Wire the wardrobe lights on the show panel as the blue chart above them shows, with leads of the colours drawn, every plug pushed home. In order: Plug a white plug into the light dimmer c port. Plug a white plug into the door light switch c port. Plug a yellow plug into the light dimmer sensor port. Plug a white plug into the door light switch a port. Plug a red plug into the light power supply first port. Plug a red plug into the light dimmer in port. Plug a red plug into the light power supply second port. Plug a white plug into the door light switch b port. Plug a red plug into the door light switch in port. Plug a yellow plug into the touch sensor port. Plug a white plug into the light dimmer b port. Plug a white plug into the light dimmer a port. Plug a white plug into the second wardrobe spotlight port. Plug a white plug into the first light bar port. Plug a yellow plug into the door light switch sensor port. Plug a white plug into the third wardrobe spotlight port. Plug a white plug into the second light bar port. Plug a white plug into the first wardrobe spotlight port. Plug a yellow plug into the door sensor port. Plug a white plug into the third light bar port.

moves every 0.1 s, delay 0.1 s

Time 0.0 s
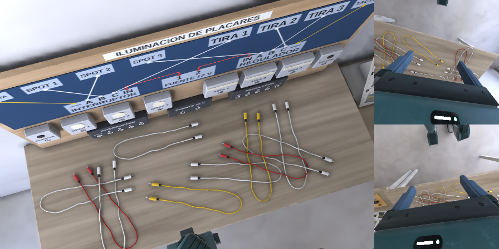C574 R586748221500600499405500469110e652726235 L505741234500600500405500469110e467709174

hold
B504502500
B513506499
B525512497
B537518495
B547523494
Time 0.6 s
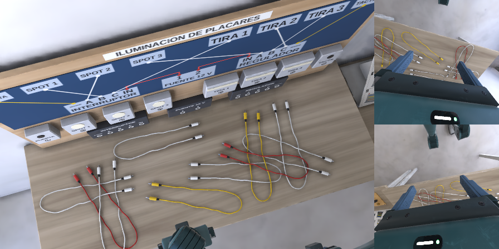C574 R580748228500600499405500470110e646726242 L500741241500600500405500470110e460709182

B555526494
B558528494
B557527494
B553526494
B547522495
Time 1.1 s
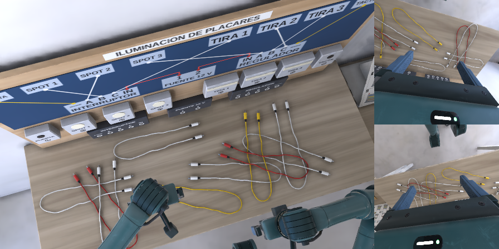C574 R560748251500600499404500472110e626726264 L479742267500600500404500472110e439709208

B538518496
B527513497
B514507498
hold
hold
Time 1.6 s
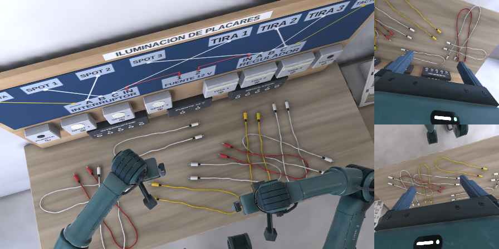C574 R551748262500600499404500473110e618726273 L471742278500600499404500473110e431709219

hold
hold
hold
hold
R500500500500500500460
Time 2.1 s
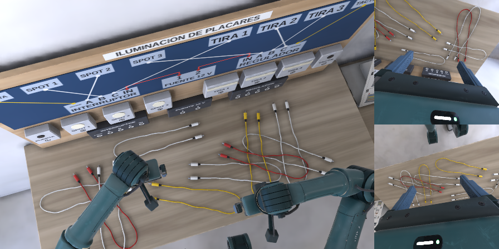C574 R552748261500600499404500473110e618726273 L472741277500600500404500473110e431709219

R501501502499502500460 L501501501500499500500
R502503505499506500460e507497497 L502503503499497500460e504496501
R505506510498511499460e512494494 L504505505498495499460
R506508513497514499460e515493492 L506507506497493499460
R507509515496517500463e516494491 L507510509497490499460
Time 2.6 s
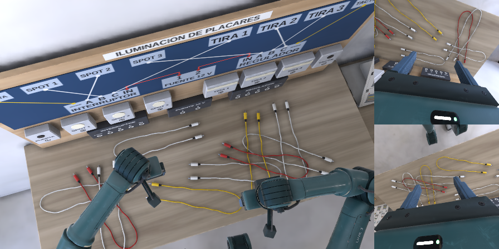C574 R553750265501600496401500486072e622724271 L473743279501600497406500466087e433708220

R507510517495518500500e517495491 L509512511496488498460
R508510517495519501500e515495491 L510512511496488498466
R508510517496519501500e513497492 L509512511496488498500
R508509517496519501500e511501494 L509512511496487497500
R507510517496518501500e510505496 L509512511496487497500
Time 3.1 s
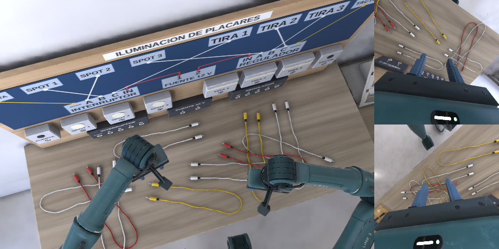C574 R557755273497599488402500520044e629723266 L478749285506599490416500446044e438710226

R507511517496518501500 L509512512497488497500
R507510517496518502500 L509512512497488497500
R508510518496519502500 L509513511497488497500
R508510518496519502500 L509512511497488497500
R508510517496518502500 L509512511497488497500
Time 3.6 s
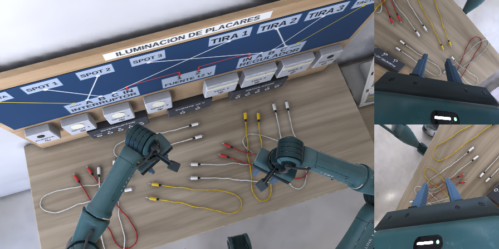C574 R561761283490598482414500551044e634727265 L483756291514598486429500429044e442714232

R508510517497518503500 L510512512497487496500
R508510518497518503500 L510512512497487496500
R508510518497519503500 L509512512497488496500
R507510518497519503500 L509512512498488496500
R507510518497518504500 L509512511498487496500
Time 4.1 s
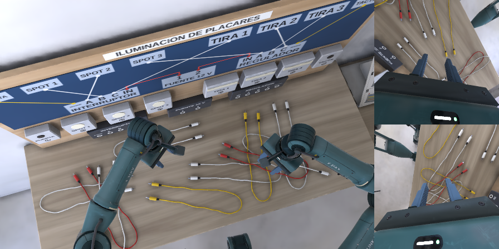C574 R566766292479596482436500577044e639731262 L488762297524596485447500415044e447719236

R508510518498518504500 L509512511498487496500
R508510518498519504500 L509512512498488496500
R508510518498519504500 L509512512499488496500
R508510518498518504500 L509512512499488495500
R508510518499518504500 L509512512499487495500
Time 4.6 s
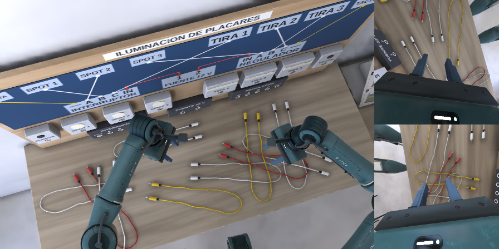C574 R570771301467593487465500594044e643735259 L492769303534593489468500405044e449724239

R509510518499519504500 L509513512499487495500
R509510518499519505500 L509512512499488496500
R509510518500519505500 L508512512499488495500
R508510519500518505500 L509512512500488495500
R508510518500518504500 L508512511500487495500
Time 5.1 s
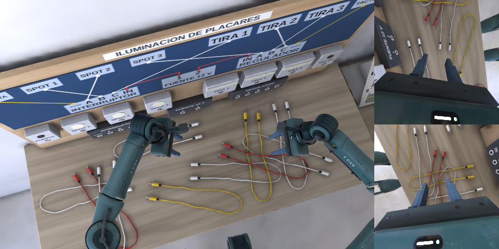C574 R574777311457590499499500600044e648738255 L497775309544590496490500400044e450729240

R509510518500519504500 L508512511500487495500
R509510518501519504500 L508512512500488495500
R509511518501518505500 L509512512501488496500
R509510518502518505500 L509512512501488496500
R509510518502519504500 L509512512501487495500e498505500
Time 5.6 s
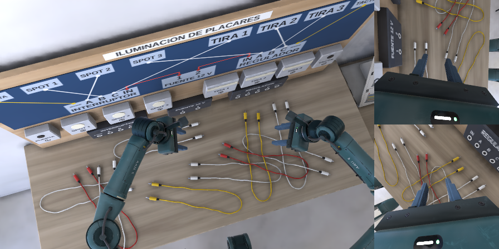C574 R579782320452586516532500595044e651741252 L502781315550586507513500401044e449734241

R509510518502519504500 L508512512501487495500
R509510519502519504500 L508511512501487495500
R510510518502519504500 L508512512501488495500
R509510518503519504500 L508513512502488496500
R509510518503518504500e503500497 L508513511502488496500
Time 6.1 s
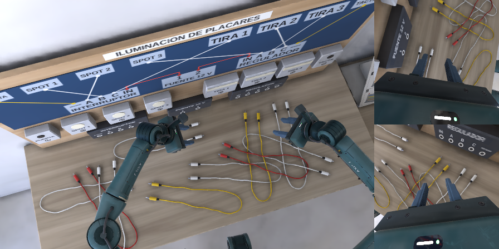C574 R584788330455582535562500579044e653743249 L506788321555581520535500406044e448737241

R510510518503518503500e502500498 L508512511502487496500
R510509518504519503500 L508512512502487496500
R510510518504519503500 L508513512503487496500
R510510518504519502500 L508512512503488496500
R510511518504519502500 L506513512503488496500
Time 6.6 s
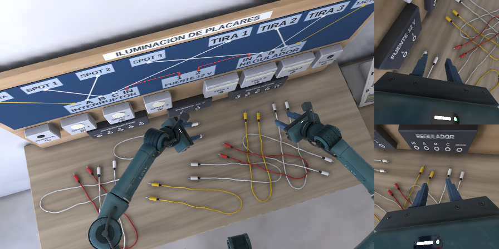C574 R589793339466577554584500554044e653744249 L510794327554576536555500417044e448740241

R509511518504519502500 L504513513503489496500
R508512519504518502500 L502514515502490497500
R505513519504517502500 L499516516502491498500
R502517520503515501500e488504513 L498515515502493498500
R499518520503512501500e484503517 L497512512502494498500
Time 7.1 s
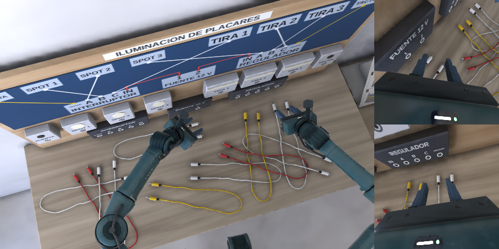C574 R592800348482572567597500526044e649746254 L511802334551572547568500427044e452745242

R497515517502509500500e486506513 L497508509501496499500
R497510511502506500500e490506509 L497505506501497500500
R499505505 L499503502
R500502501
hold
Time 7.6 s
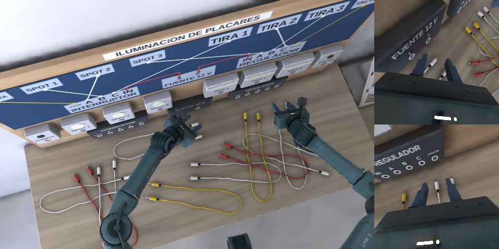C574 R591805354488571570599500517044e644748259 L510805337549571551572500430044e453747243

hold
hold
R499505501499500500480 L501504502500500500489
R498510503 L501510503
R496518504 L501518505500499500500
R495523505 L500522506
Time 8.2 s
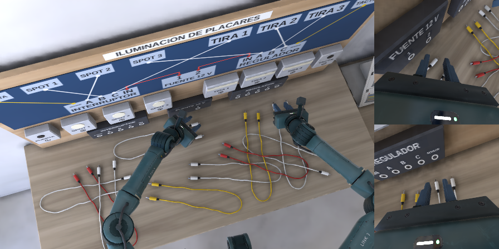C574 R591809355488571569599500517024e643749260 L510808338549571551572500431033e455750244

R496523504500499500500 L501523505500499499500
R498520503 L501519503
R499513501 L500513501
R499508500 L500508501
R500503500
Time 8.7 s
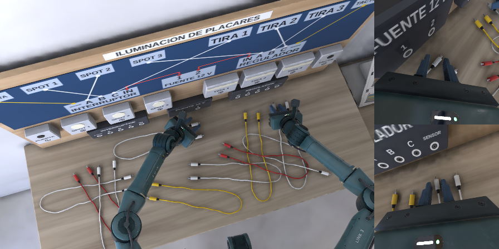C574 R589817356487571569598500518024e640753262 L511817340549570551573500431033e459756244

hold
hold
R500500500500500500476 L500500500500500501467
hold
L501500500500500500500
hold
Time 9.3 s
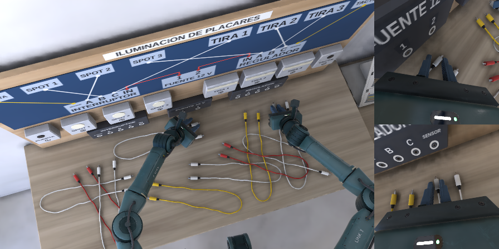C574 R589818356487571569598500518011e640753262 L511817340548571551573500431018e460756244

L500500500
hold
L500498498500499500500
R500498500 L501495496500498500500
R500496500 L502490492500495500500
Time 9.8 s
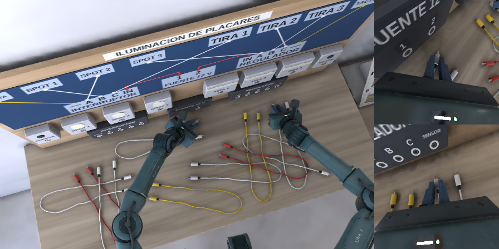C574 R589818356487571569598500518011e640753262 L511817339548571552573500432011e458755244

R500493500 L502485487500493500500
R500490500500499500500 L497482483500490500500
R500486499 L487483481500487500500
R499486498500499500500 L481487483499487500500
R499489497500499500500 L481492488499490500500
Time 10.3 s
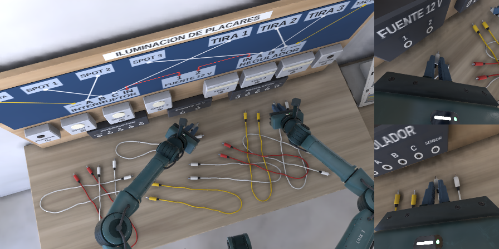C574 R589813356487571569598500519011e641751261 L508809332539570560584500445011e453732242

R499493498500499500500 L485496493499492500500
R499493498 L485497495500493500500e513473498
R499492498500499500500 L485497494500494500500e510478497
R499492497e503494499 L483497493499493500500e494490495
R498489495500499500500e504492497 L476495490499489500500e465507487
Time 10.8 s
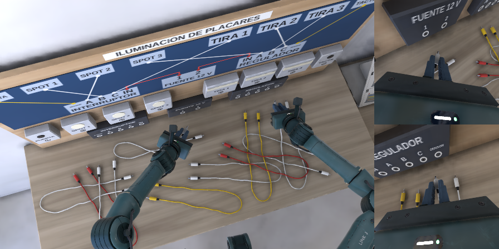C574 R589808354486571569598500521011e642749260 L499807328531571564590500456011e456720240

R497483493500498500500 L464492486500485500500e445519479
R496482492500498500500 L455489484501482499500e442524473
R495485494500498500500 L454489484501482500500e453521473
R496492497500498500500 L455490484500482500500e466509475
R496496502500498500500 L455491484500482500500e475499477
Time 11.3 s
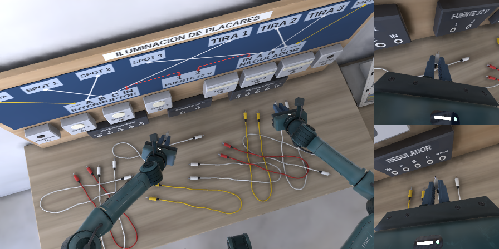C574 R587801351484571568597500523011e645746258 L480802320512571570599500483011e431729228

R495500506500498500500 L456490484500482500500
R495505509 L458493485500482500500
R496509510500499500500 L465498493500484500500
R497510511500499500500 L473505503500486500500
R498508510500499500500 L482511512499488500500e508507511
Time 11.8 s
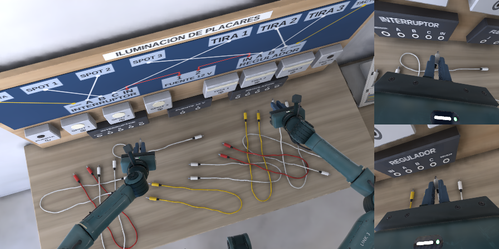C574 R585803355482571568597500526011e641747261 L459799315491571570599499514011e424729221

R497507508500499500500 L489515517499491500500e513508516
R498505505 L494513516500494501500e513507515
R499503503 L497510511501496500500
L498504506501498500500
R500500501 L500502502500499500500
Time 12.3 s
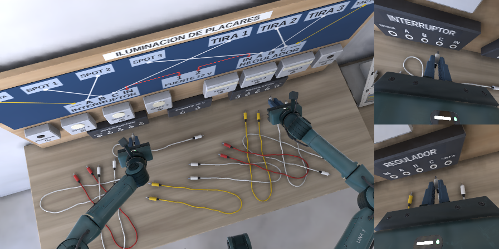C574 R584806358481571568596500527011e639748263 L454805321481571568596500527011e429733227

L500500500
hold
hold
R499500502 L499500502
R498500505501499500500 L499500505501499500500
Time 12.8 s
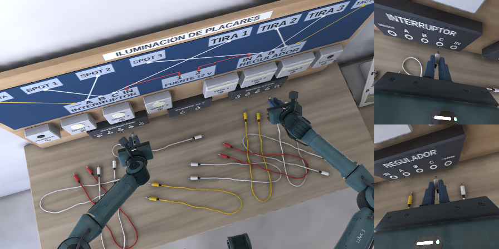C574 R584806359481571568596500527011e638748263 L454805322481571568596500527011e429733227

R497500509501498501500 L499500508502498501500
R497500512502498501500 L498500510502497501500
R496500512 L498500511
R496500512 L497501511
R496500512 L497500511
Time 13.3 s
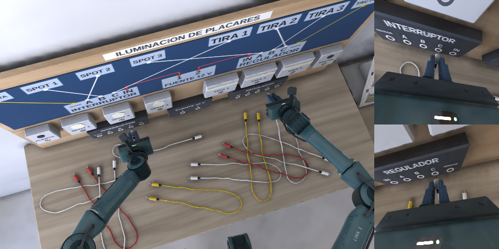C574 R582806364479569569596500529011e635749266 L453806327478569569595500530011e432735230

R496500512 L497500511
R496500512 L497499512
R496500512 L496499512
L497499509
R498500505 L498499505
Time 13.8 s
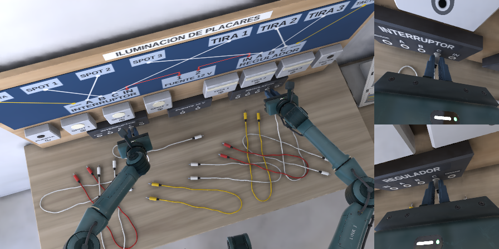C574 R581806367479570568596500529011e631750268 L453806329478570568595500530011e434735231

R499500503 L499499502
R499500501 L499499501
R499500500 L499499500
hold
hold
